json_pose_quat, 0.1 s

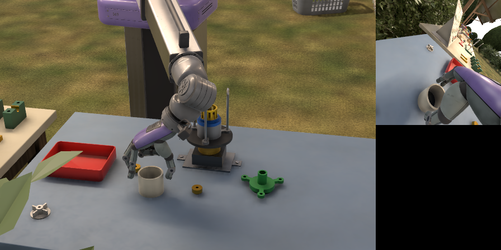R 728 314 850, 0 0 -100, 20 -98 0, 71, tips 15 4 122, 24 91 123, 6 90 123, -9 30 75, -18 31 67. Base. Camera 1735 777 1561, -83 -30 -47, -33 94 -2
{"arm": {"position": [0.728, 0.314, 0.850], "rotation": [0.002, -0.995, -0.099, 0.001], "gripper": 0.071, "thumb": [0.015, 0.004, 0.122], "index": [0.024, 0.091, 0.123], "middle": [0.006, 0.090, 0.123], "ring": [-0.009, 0.030, 0.075], "little": [-0.018, 0.031, 0.067]}, "base": [0.000, 0.000, 0.000]}

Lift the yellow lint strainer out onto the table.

{"arm": {"thumb": [0.015, 0.005, 0.122], "ring": [-0.008, 0.031, 0.077], "little": [-0.018, 0.032, 0.070]}}
